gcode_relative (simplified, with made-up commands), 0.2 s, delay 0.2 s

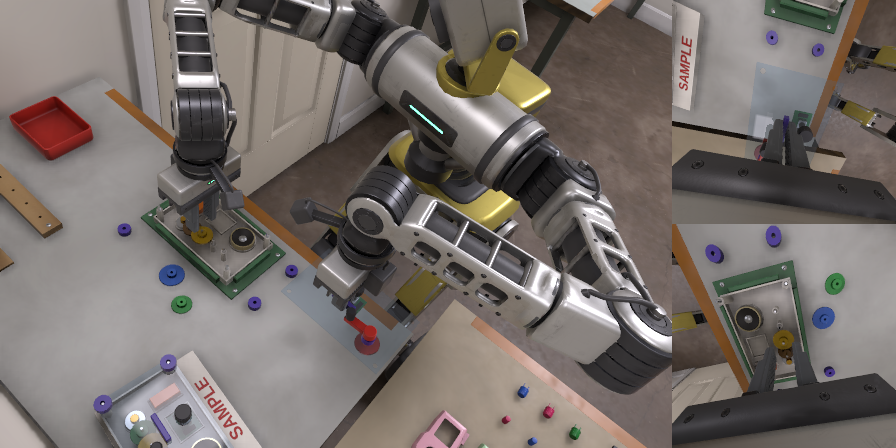R 455 -114 70, 1 0 -100, 99 15 1, 24. L 389 134 114, 0 0 -100, -99 -15 0, 6. Base. Camera 719 316 737, -51 -36 -78, -74 65 18

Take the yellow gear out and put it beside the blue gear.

T1 G91 G1 X0.0 Y0.0 Z-3.5
T2 G91 G1 X0.0 Y0.0 Z0.0 A0.0 B0.0 C0.0 S0.1
